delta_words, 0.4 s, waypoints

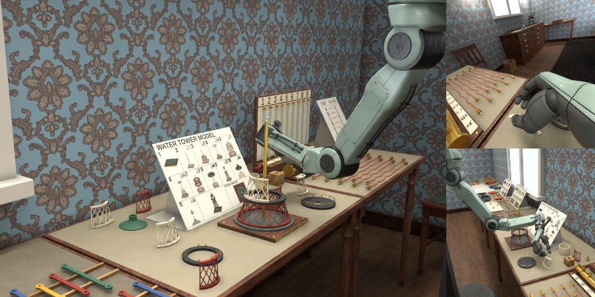R 324 483 1804, 18 69 70, 94 9 -33, 23, tips 20 35 148, 31 77 150, 8 77 150, -13 48 80. Base. Camera 1348, 0 22 98, 100 -1 0

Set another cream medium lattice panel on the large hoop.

R right 4 down 41 away 7 tipaway 0 open 1t500500500i500500500m500500500r500500500 B500500500
